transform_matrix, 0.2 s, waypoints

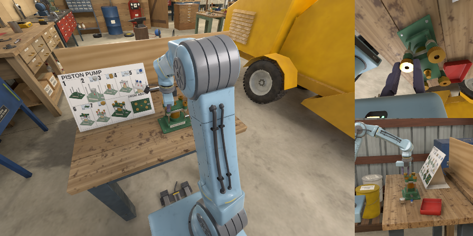R 527 -6 152, 0 0 -100, 97 -23 0, 27. Base. Camera 16 153 573, 67 -28 -69, -38 -92 0
matrix: 0.230 0.973 0.003 0.527 0.973 -0.230 0.002 -0.006 0.003 0.002 -1.000 0.152; gripper: 0.027
base: 0.000 0.000 0.000

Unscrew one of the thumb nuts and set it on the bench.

matrix: -0.231 0.973 0.002 0.527 0.973 0.231 0.003 0.000 0.003 0.002 -1.000 0.153; gripper: 0.018
